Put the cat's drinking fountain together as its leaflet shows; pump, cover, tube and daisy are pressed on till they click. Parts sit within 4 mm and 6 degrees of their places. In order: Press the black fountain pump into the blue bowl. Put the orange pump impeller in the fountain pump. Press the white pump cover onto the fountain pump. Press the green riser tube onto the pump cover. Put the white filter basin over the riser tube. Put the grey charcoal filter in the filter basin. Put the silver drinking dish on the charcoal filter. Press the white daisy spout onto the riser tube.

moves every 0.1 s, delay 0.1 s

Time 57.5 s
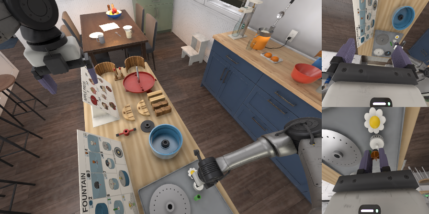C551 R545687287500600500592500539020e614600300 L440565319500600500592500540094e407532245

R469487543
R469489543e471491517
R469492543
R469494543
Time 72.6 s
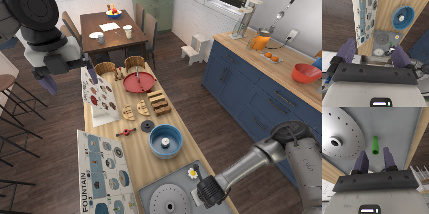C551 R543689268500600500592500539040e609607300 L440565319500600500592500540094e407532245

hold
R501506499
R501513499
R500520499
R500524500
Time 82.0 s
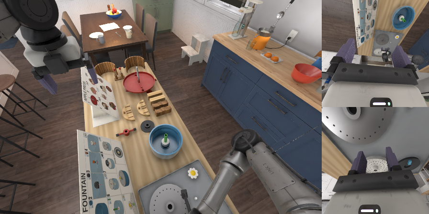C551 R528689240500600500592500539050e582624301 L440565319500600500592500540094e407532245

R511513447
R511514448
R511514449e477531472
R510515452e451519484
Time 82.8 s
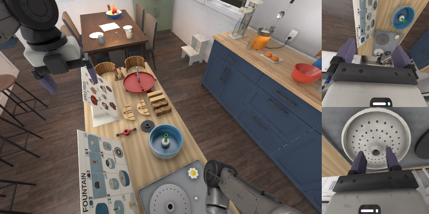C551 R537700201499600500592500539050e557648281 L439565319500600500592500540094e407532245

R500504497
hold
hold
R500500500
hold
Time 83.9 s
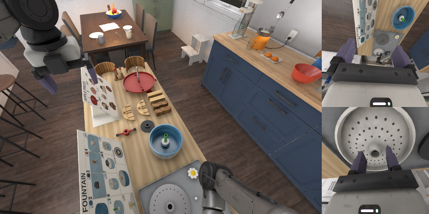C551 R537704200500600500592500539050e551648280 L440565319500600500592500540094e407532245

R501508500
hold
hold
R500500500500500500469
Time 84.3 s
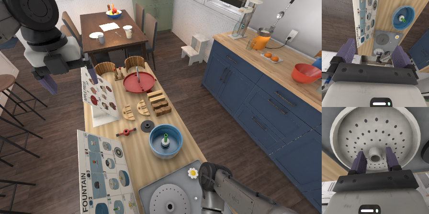C551 R537708200501600500592499539050e551648280 L440565319500600500592500540094e407532245

hold
hold
hold
hold
hold
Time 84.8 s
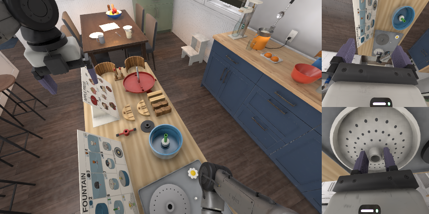C551 R537708200501600500592499539036e551648280 L440565319500600500592500540094e407532245

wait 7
R500500499
hold
hold
hold
R501492500
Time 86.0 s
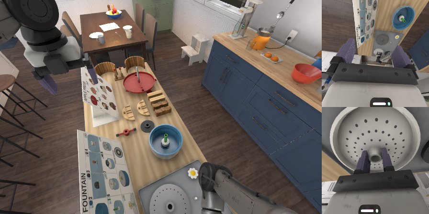C551 R537708200501600500592499539031e551648279 L440565319500600500592500540094e407532245

R501484503500500501500
R498477515
R494474530e515482525
R491477541e530478530
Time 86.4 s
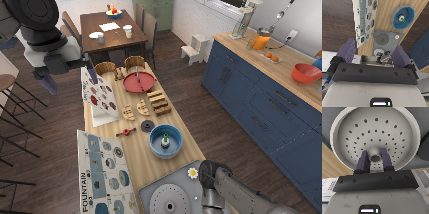C551 R537701202500600500592500539031e551646283 L440566319500600500592500540094e407532245

R491481546e535473530
R489484549e537470527
R489485550e530466527
R490485549e528466524
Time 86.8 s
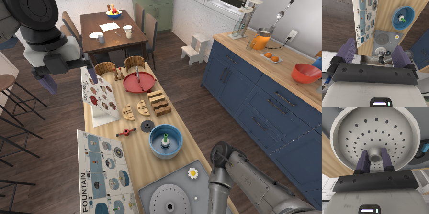C551 R533692222500600500592500539031e566634296 L440565319500600500592500540094e407532245

R489486549e528468519
R489487550e523465518
R489487550
R489487550
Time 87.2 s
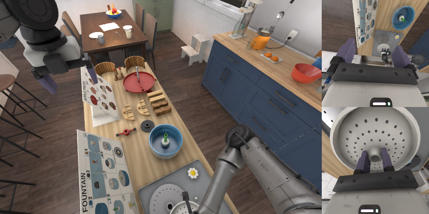C551 R528686244500600500592500539031e577618306 L440565319500600500592500540094e407532245

R489487550
R489487550
R489488550
R489489550
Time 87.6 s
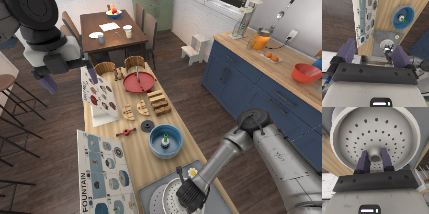C551 R523680266500600500592500539031e583602312 L440565319500600500592500540094e407532245

R490489550
R489489550e501475505
R489489550
R489490550
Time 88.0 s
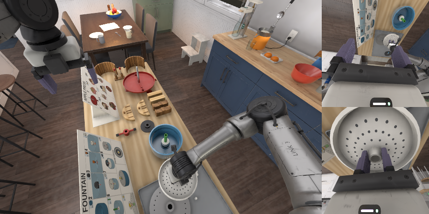C551 R518676288500600499592500539031e585591314 L440565319500600500592500540094e407532245

R490491550
R489491550
R489492551
R489493551
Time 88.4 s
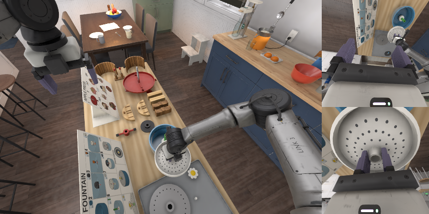C551 R513672310500600499592500539031e584585315 L440565319500600500592500540094e407532245

R489495550501500500500
R490498545e483499503
R492501538
R495504526
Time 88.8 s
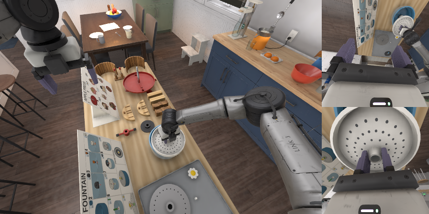C551 R508670332500600500592500539031e578584317 L440565319500600500592500540094e407532245

R497506514
R498505506
R499503503
R500501501
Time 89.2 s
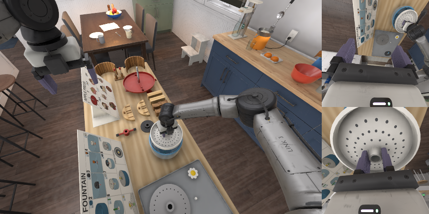C551 R506672340500600500592500539031e574586317 L440565319500600500592500540094e407532245

hold
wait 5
R499499500
hold
hold
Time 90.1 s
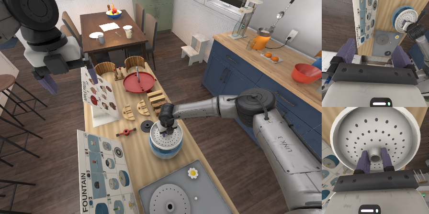C551 R506672340500600500592500539031e574586317 L440565319500600500592500540094e407532245

hold
R500506501
R500513501
R500519500
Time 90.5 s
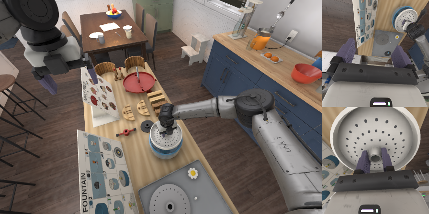C551 R506674340500600500592500539031e573587317 L440565319500600500592500540094e407532245

R500521500
R500522500
R500521500
R500522500
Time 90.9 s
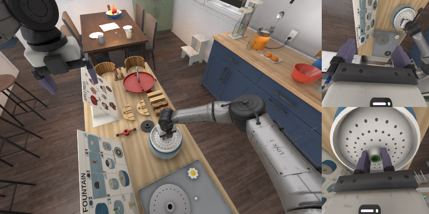C551 R506683340500600500592500539031e571593316 L440565319500600500592500540094e407532245

R500521501
R500517500
R500511500
R500505500
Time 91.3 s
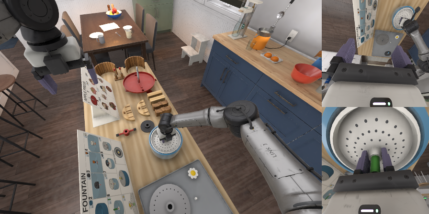C551 R505692340500600500592500539031e568599315 L440565319500600500592500540094e407532245

R500501500
hold
hold
R501501500500500500516
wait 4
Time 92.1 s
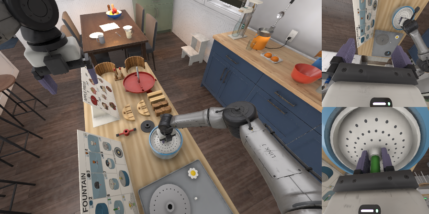C551 R505692340500600500592500539034e567599314 L440565319500600500592500540094e407532245

R500500500
hold
hold
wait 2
R500492500
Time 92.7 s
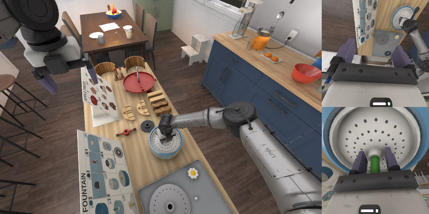C551 R506692340500600500592500539047e567600314 L440565319500600500592500540094e407532245

R500482500
R500473501
R500470499e509480504
R505471491499499500500e515478503
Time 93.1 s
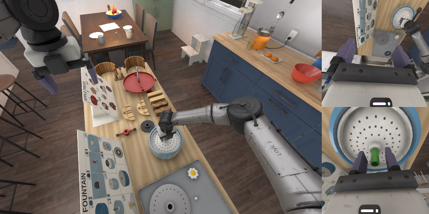C551 R506684340500600501592500539047e570595315 L440565319500600500592500540094e407532245

R511476482499499500485e519479502
R520487470500499500500e526486499
R527498459500498500500
R530506453
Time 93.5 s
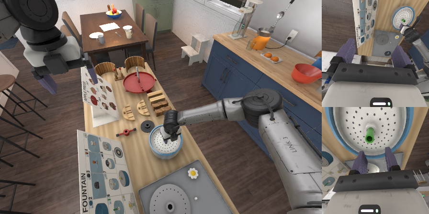C551 R512675330500600501591500541047e579587316 L439565319500600500592500540094e407533245

R529509454499498500500
R528511455
R529512455500498500500
R529513455
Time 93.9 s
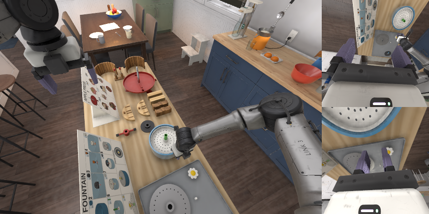C551 R525679310500600500590500543032e592587313 L440565319500600500592500540094e407532245

R529514455499499499500e521510490
R528515455499498499500e522516487
R528515456500498500500e527522482
R529516456500498500500
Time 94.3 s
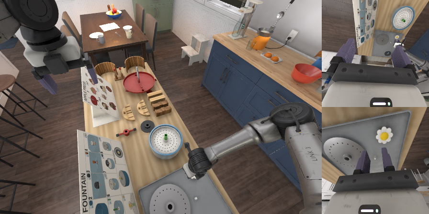C551 R538685291500600500589500546032e603593308 L439565319500600500592500540094e407532245

R528517456e524522479
R527518457499499500500e525523476
R528519456499498500500e522521477
R527520458e521521475
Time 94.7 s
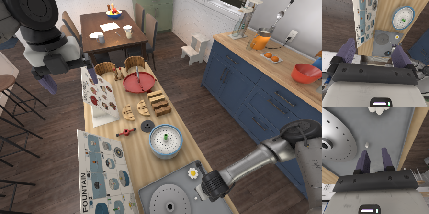C551 R551693271500600500588500548032e614603299 L440565319500600500592500540094e407532245

R524520462e518520476
R518518472
R510514484
R504507494
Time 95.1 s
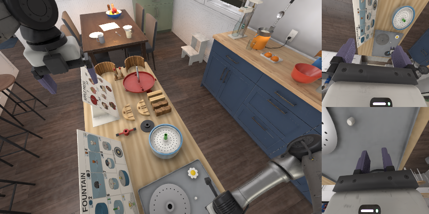C551 R560701257500600500587500548032e622611289 L440565319500600500592500540094e407532245

hold
hold
R500500500
B498500500
B490500500
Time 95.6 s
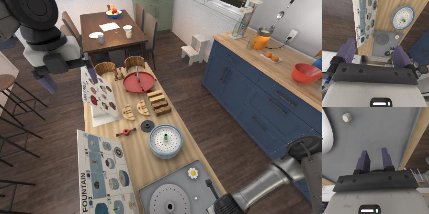C551 R561702256500600500587500549032e622612289 L439565319500600500592500540094e407532245

B477500500
B462500500
B451501500
B447501500
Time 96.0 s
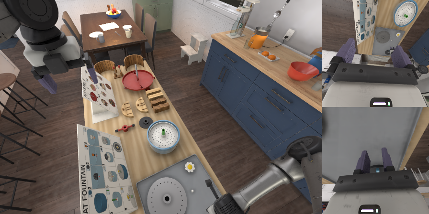C551 R561702256500600499587500549032e621612291 L440565319500600500592500540094e406532248

B449500500
R501500501 B457500500
B470500499
B486500500
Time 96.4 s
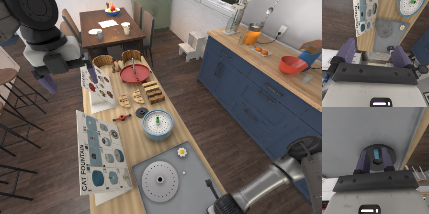C551 R561702256500600499587500549032e621612290 L440565319500600500592500540094e406532247

hold
hold
hold
hold
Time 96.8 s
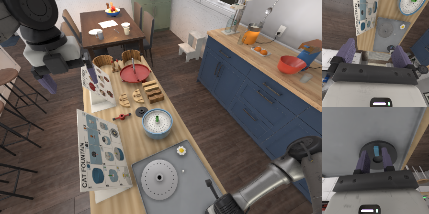C551 R561702256500600500587500549032e622612288 L439565319500600500592500540094e407532245

hold
hold
R502505500500503500500
R503510499500505500500
R502512499
